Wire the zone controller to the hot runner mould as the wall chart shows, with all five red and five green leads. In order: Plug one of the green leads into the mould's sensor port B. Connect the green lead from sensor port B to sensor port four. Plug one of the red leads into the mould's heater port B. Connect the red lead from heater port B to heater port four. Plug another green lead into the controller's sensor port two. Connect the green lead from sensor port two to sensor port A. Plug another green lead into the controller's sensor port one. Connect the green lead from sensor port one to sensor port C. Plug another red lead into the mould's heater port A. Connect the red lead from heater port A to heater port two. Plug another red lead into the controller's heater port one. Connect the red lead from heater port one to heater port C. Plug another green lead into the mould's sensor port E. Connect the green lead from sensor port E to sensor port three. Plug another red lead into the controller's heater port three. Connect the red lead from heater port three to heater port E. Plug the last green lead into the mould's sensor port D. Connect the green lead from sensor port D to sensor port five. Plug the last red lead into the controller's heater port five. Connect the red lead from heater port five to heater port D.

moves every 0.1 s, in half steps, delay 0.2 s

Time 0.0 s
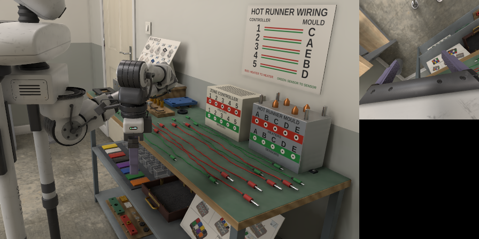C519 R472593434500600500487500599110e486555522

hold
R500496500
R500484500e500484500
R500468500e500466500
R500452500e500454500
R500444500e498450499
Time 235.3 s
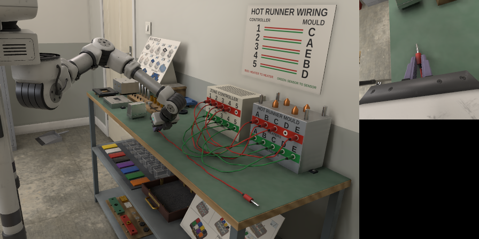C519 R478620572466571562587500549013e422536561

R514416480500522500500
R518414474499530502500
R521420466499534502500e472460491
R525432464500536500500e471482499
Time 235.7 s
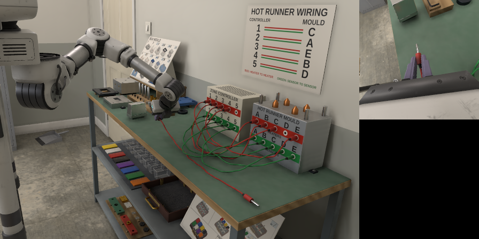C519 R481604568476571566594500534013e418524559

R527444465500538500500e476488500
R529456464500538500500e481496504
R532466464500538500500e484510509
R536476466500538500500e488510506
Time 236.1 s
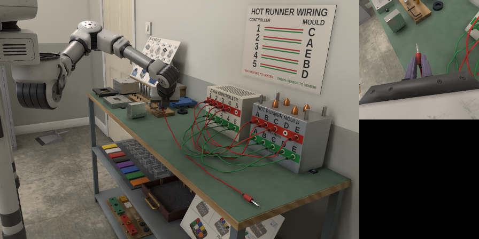C519 R486591561494571571600500508013e413521559

R539482469500538500500e494502501
R542488471500538500500e495514507
R548492473500540500500e498530513
R555496477500540500500e502530511
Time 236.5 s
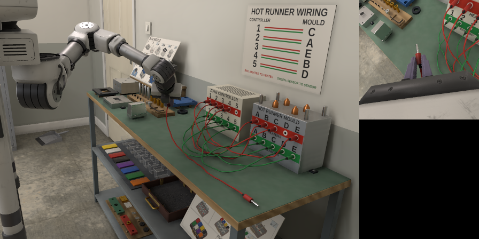C519 R494587554514571570598500481013e411523560

R561498479500538500500
R566500482500538500500
R572502487500538500500
R580506490498540499500
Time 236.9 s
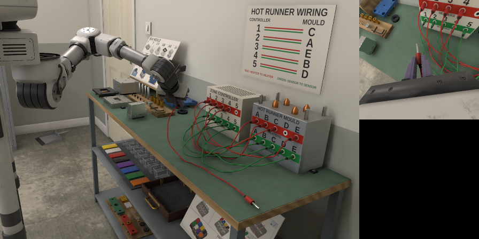C519 R506586549532571563589501454013e413528561

R583508492497540501500
R587510497500538500500
R593512499500538500500
R597516504500536500500
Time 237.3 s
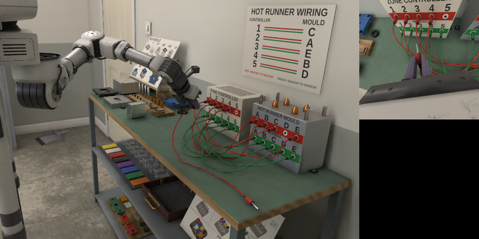C519 R523587548548571552573501432013e417532562

R595518507500534500500
R584520512500528500500
R570520512498520499500
R550518513499512497500e526516494
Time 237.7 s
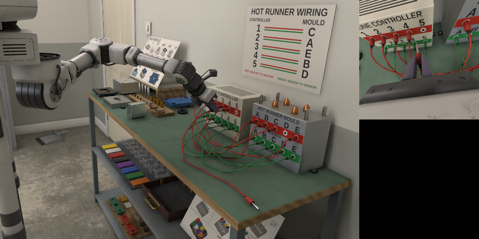C519 R542591549558571539555501417013e425538561

R529516511
R513508506
hold
R502500501
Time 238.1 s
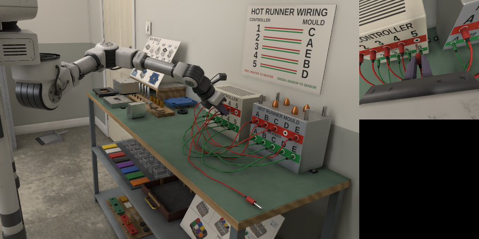C519 R550594551561571536550500414013e429540560

hold
hold
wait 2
R504500501499502502500
R510500502499504502500
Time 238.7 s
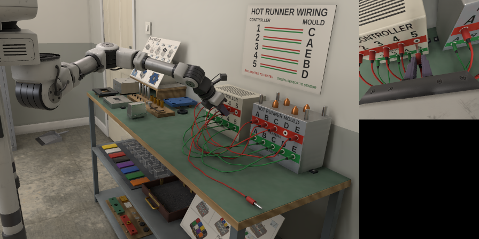C519 R550594551561571536551500414013e429541560

R514500505
R514500507
R515500510
R518500510
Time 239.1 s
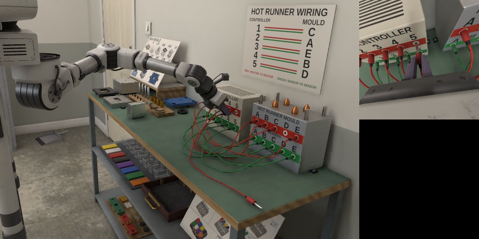C519 R553594552561571534549500413013e431541559

R521500512
R523500513
R524502514
R524502514
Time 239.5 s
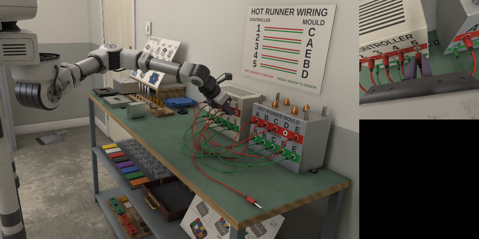C519 R556594554561572534549500413013e434542558

R527502517
R526500515
hold
R512500508
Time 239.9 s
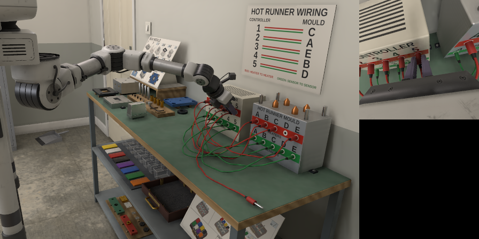C519 R559594555560572534549500413013e436543557

R505500503
R498500499
R497500498
hold
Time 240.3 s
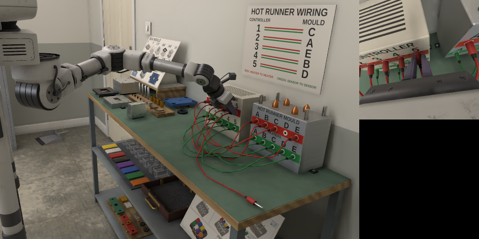C519 R559594555561572534549500413013e436543558

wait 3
R497498498500500500510
R497498498500500500508
hold
hold
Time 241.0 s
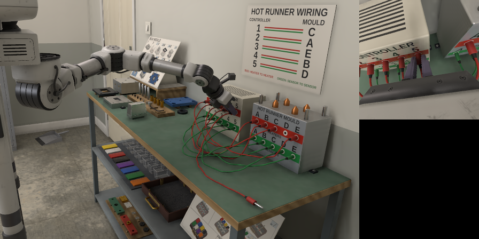C519 R559594555561571534549500413013e435543558

hold
hold
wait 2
R495490497
R490476490500502500500
